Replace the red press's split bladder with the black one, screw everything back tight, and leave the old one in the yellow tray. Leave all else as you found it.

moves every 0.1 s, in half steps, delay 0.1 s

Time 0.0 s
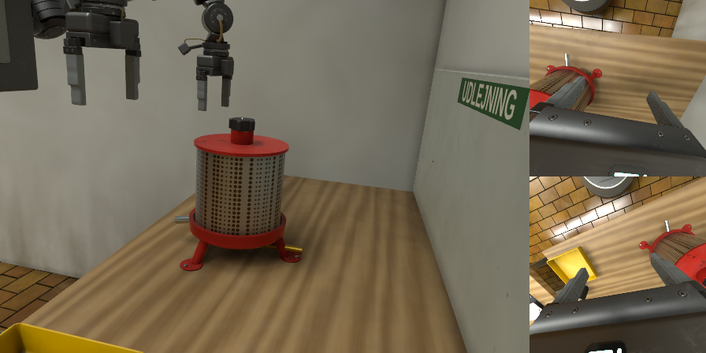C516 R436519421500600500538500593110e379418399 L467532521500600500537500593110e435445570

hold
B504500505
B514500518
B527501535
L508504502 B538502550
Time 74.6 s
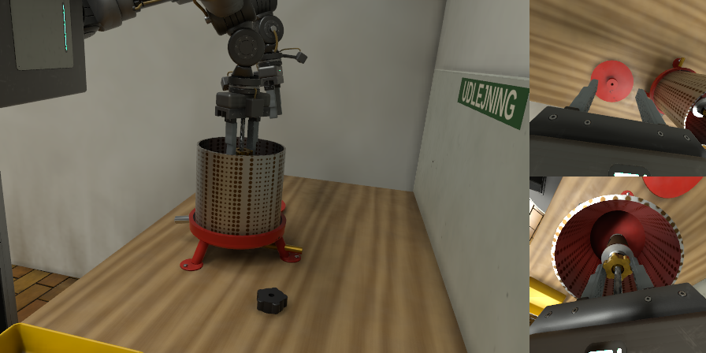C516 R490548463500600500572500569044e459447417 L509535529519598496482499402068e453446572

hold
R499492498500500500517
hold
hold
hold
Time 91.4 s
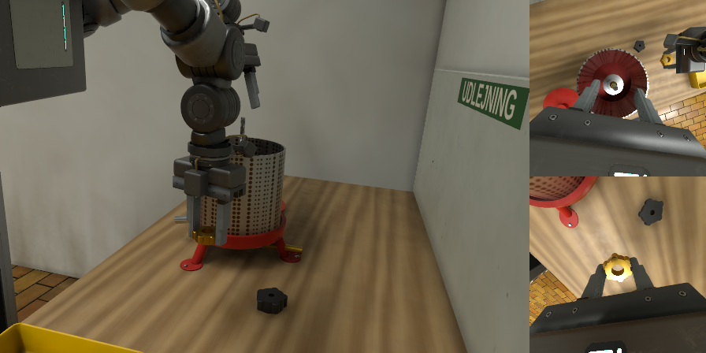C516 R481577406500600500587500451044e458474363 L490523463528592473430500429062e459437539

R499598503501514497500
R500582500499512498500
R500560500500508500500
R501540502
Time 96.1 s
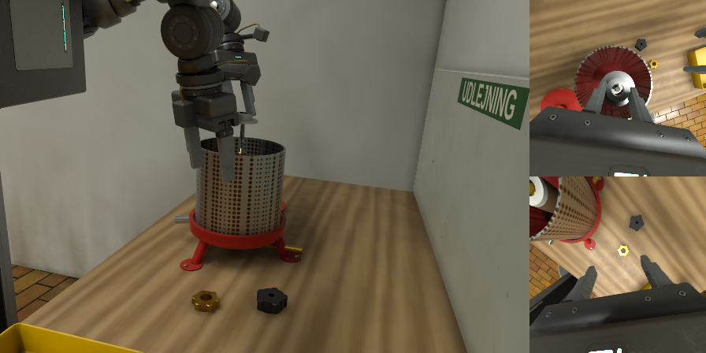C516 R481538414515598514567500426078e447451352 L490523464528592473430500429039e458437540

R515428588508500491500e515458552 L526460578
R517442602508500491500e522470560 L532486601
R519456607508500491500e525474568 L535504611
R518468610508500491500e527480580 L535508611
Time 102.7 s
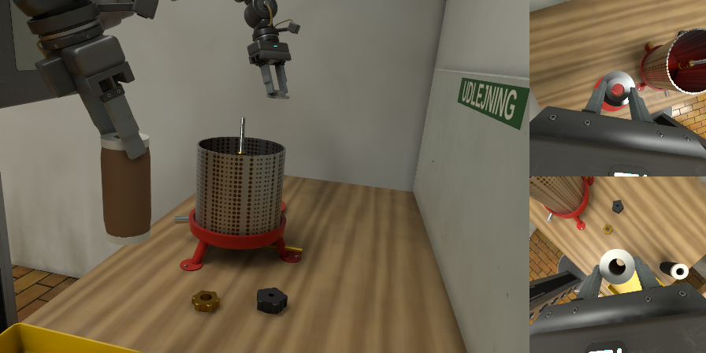C516 R458528370528592527568500427055e394468311 L508520523527592473430500429039e444443583

R460554412
R461560414
R462566420
R466576429
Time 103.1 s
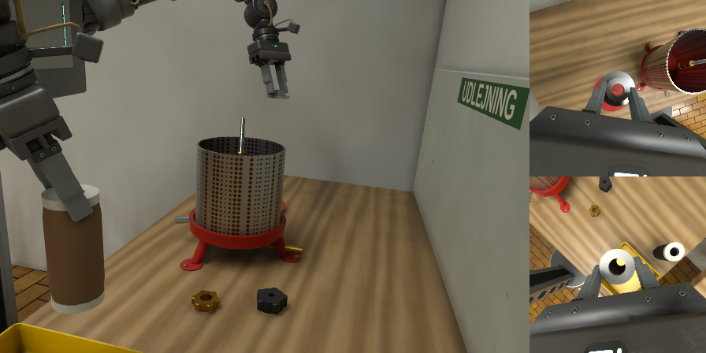C516 R449542349528592527568501426055e372482307 L508520523527592473430500429039e444443583

R472584442
R480592458
R489590474e491512503
R494574489
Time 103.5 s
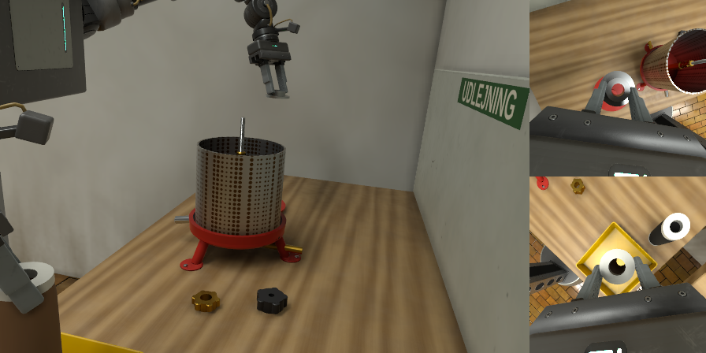C516 R444561338528592527568501427055e365486307 L508519523527592473430500429039e444442583

R499550498499502498500
R498538501
R499528503
R501516502
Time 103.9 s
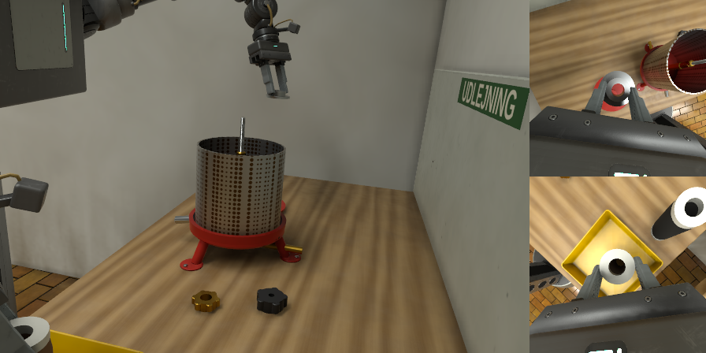C516 R443572337529592526567500426055e367486307 L508520523527592473430500429039e444442583

R500504500
hold
hold
R500502500498500501529
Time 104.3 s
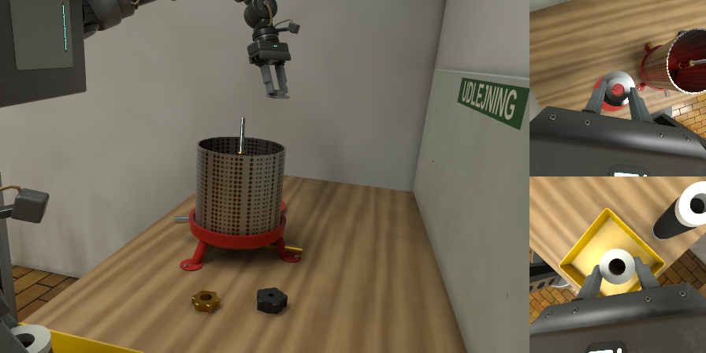C516 R443573337529592526567500426055e367486307 L508520523527592473430500429039e444442583

hold
hold
R500502500500500500500
R500500500
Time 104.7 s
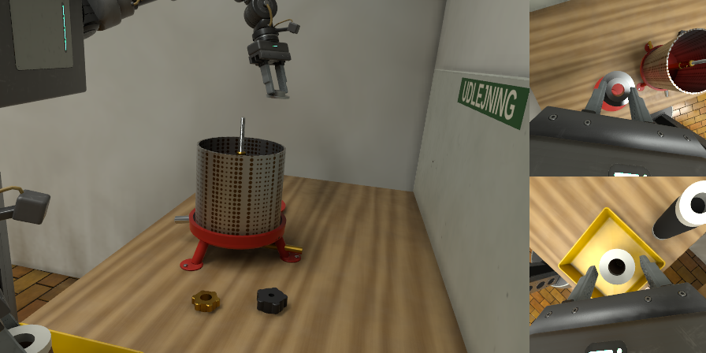C516 R443573337529592526567500426084e367486307 L508520523527592473430500429039e444442583

hold
R500494500
R500472500
R504446499
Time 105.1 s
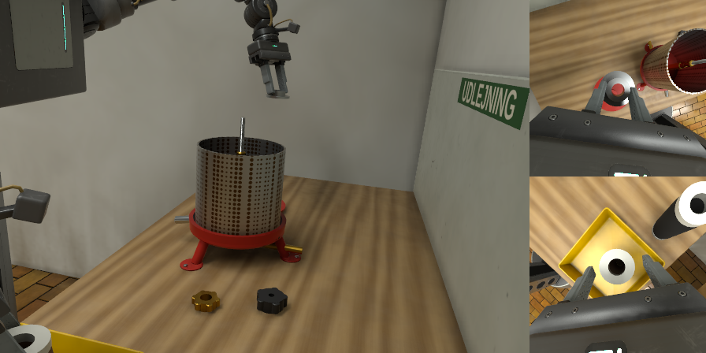C516 R443571337529592526567500426084e367486307 L508520523527592473430500429039e444442583

R524432490
R552432480
R582460468
R599492461
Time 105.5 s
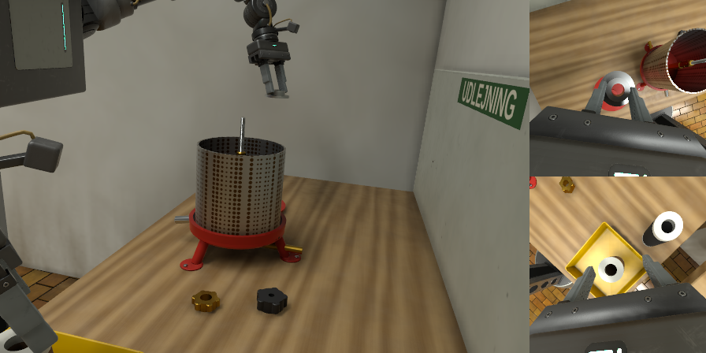C516 R453559333529592526567500426084e374482307 L508519523527592473430500429039e444442583

R604510457
R598510459
R580506467
R556504477499500498500
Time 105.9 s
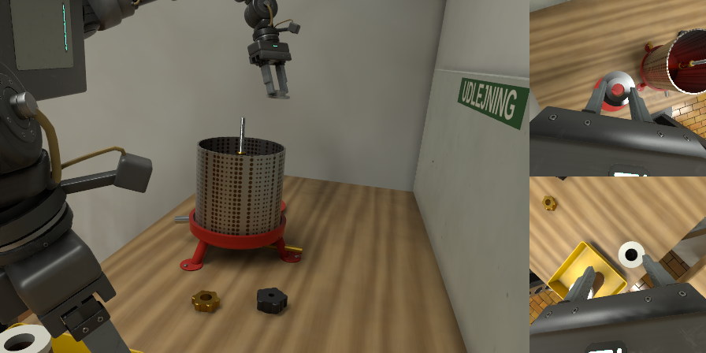C516 R473561325528592526567501426084e394478310 L509520523527592473430500429039e444442583

R530502488
hold
hold
hold
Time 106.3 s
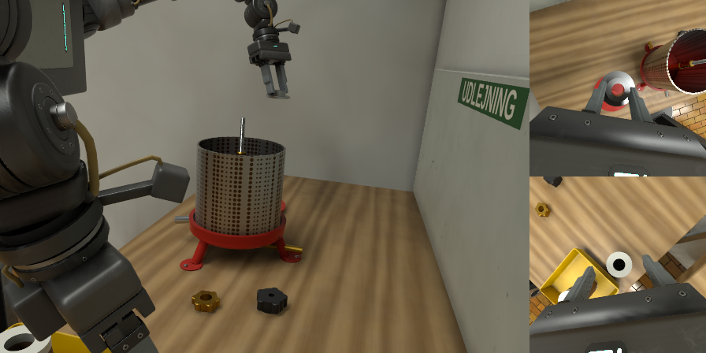C516 R477561323529592526567500426084e398477311 L508520523527592473430500429039e444442583

hold
R497518499
R497538499
R497548499
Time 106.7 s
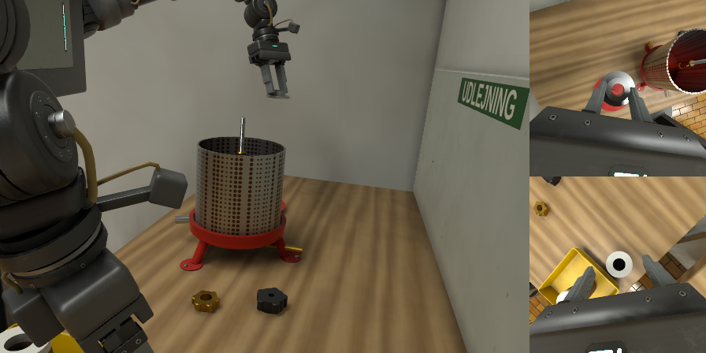C516 R477563323529592526567500426084e398478311 L508520523527592473430500429039e444442583

R497546499
R497540499
R498530501
hold
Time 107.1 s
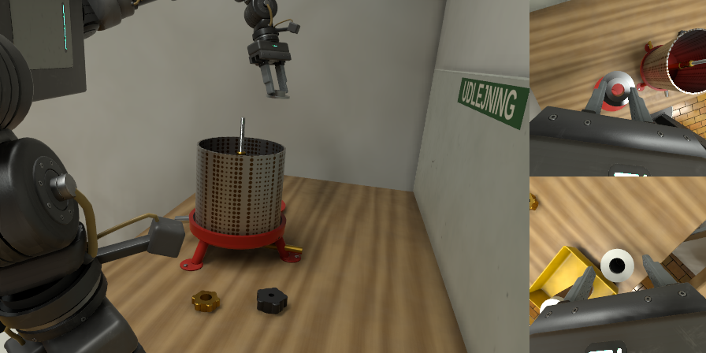C516 R477573323529592526567500426084e401481312 L508520523527592473430500429039e444442583

R500504500
hold
R498500501
R498500501500500500497
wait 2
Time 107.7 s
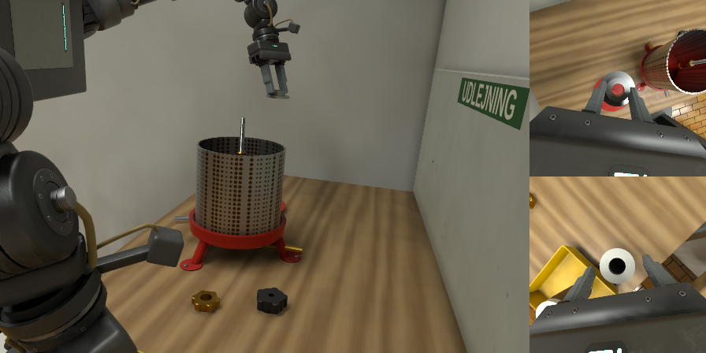C516 R477574323529592526567500426081e401481312 L508520523527592473430500429039e444442583

R500498500500500500497
hold
R500500500500500500497
hold
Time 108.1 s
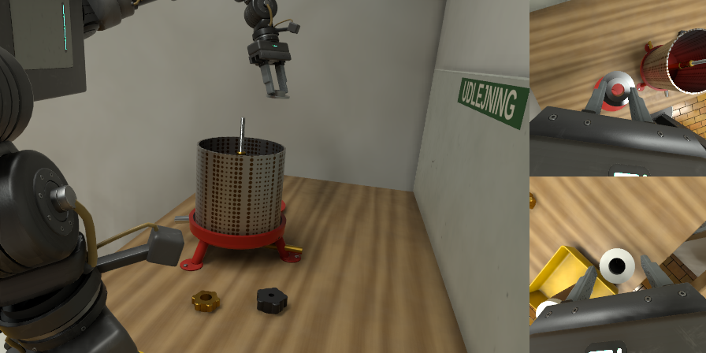C516 R477574323529592526567500426075e401481312 L508520523527592473430500429039e444442583

R500500500500500500497
hold
R498498501500500500497
hold
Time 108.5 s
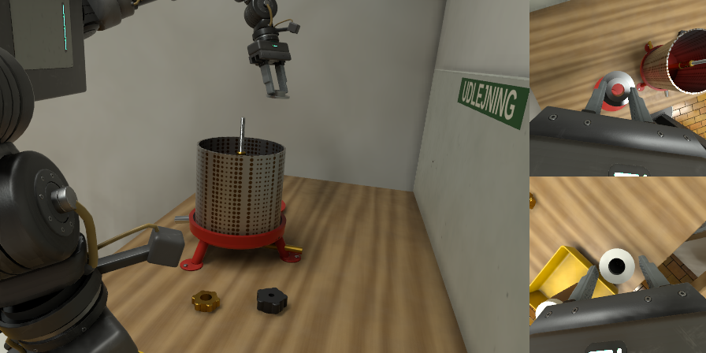C516 R477574323529592526567500426069e401481312 L508520523527592473430500429039e444442583

R500500500500500500497
hold
R500500500500500500497
hold
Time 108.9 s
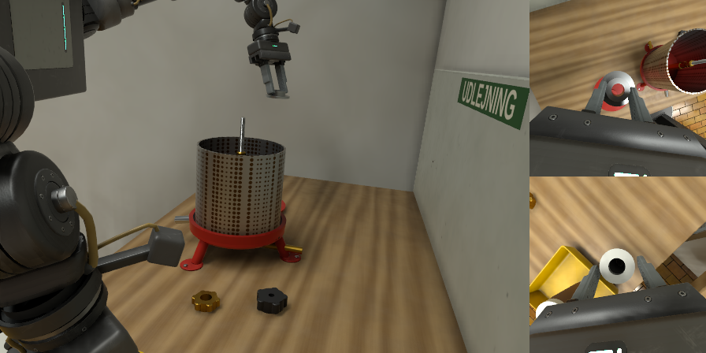C516 R477574323529592526567500426063e401481312 L508520523527592473430500429039e444442583

R498498501500500500497
hold
R500500500500500500497
hold
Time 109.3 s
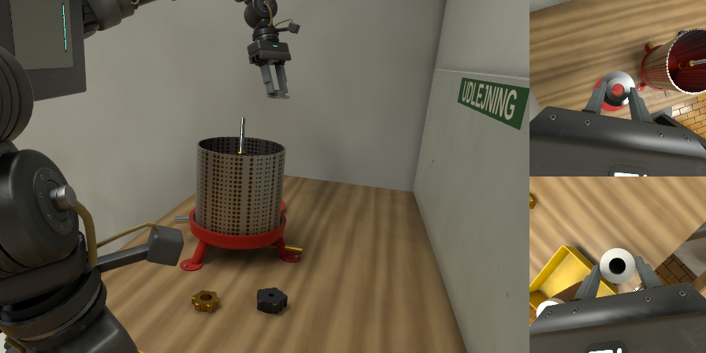C516 R477574323529592526567500426057e401481312 L508520523527592473430500429039e444442583

R500500500500500500497
hold
R500500500500500500497
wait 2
R500494500
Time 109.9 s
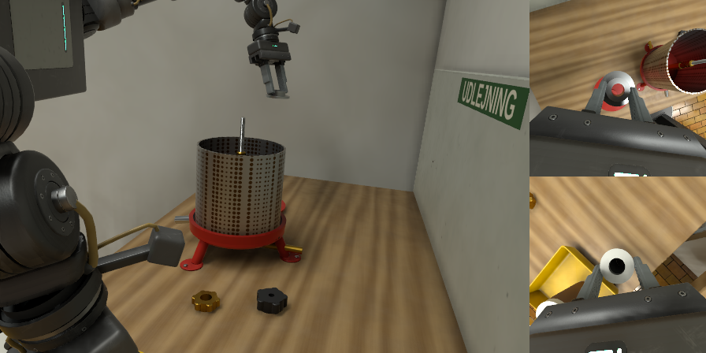C516 R477574323529592526567500426054e401481312 L508520523527592473430500429039e444442583

R500472500
R500444500500500500497
R501414502
R499394503e479464494
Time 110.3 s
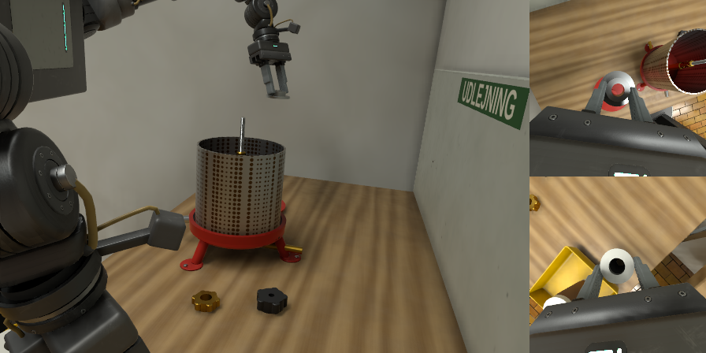C516 R477566323529592526567500426054e398478311 L509520523527592473430500429039e444442583

R499384503
R500384500
R501386502
R502386506
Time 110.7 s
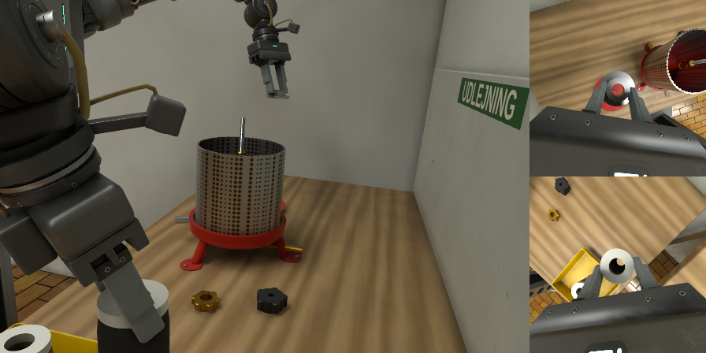C516 R477542323529592526567500426053e396471311 L508520523527592473430500429039e444442583

R503386514
R503386522e508446510
R504390537e507432515
R504396549e508428518
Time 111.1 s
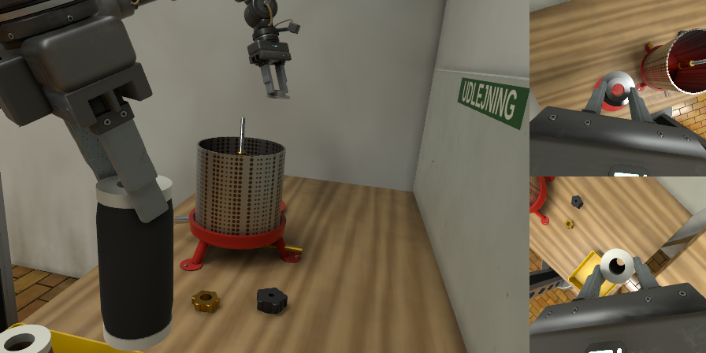C516 R477519326529592526567500426053e397461313 L508520523527592473430500429039e444442583

R505406566e507430521
R508418580e510438522
R508434592e516452522
R510450600e518456523
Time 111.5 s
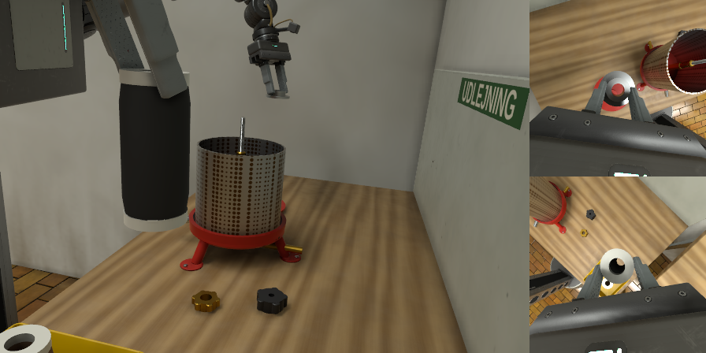C516 R478501341529592526567500426053e399448317 L508520523527592473430500429039e444443583

R510466606e519456525
R510478611e523460526
R509490615e534470526
R511496614e542474530
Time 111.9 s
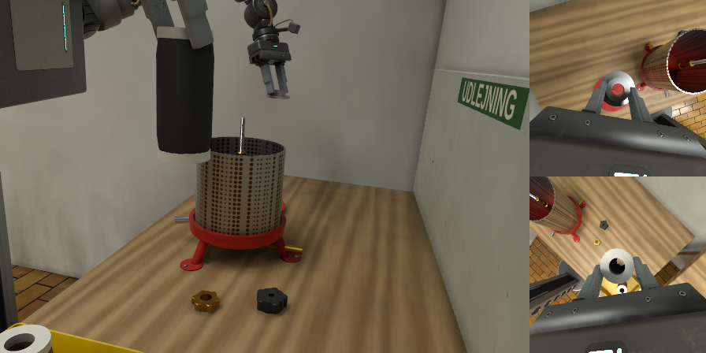C516 R480494363529592526567500426053e405440323 L508520523527592473430500429039e444442583

R511500614e546474535
R511500614
R511498614
R511500614
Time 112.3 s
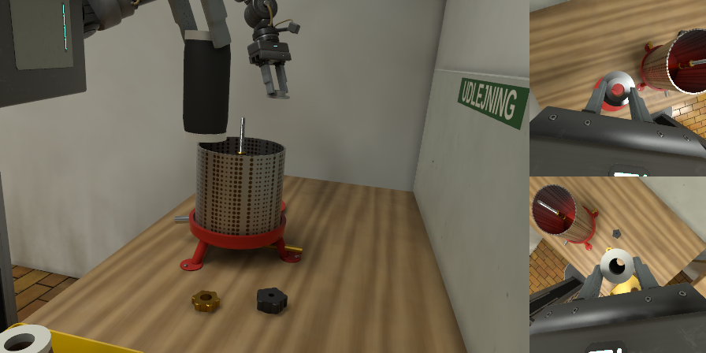C516 R483494387529592525567500426053e416434332 L508520523527592473430500429039e444442583

R511500614
R510500613
R510498613
R509500615
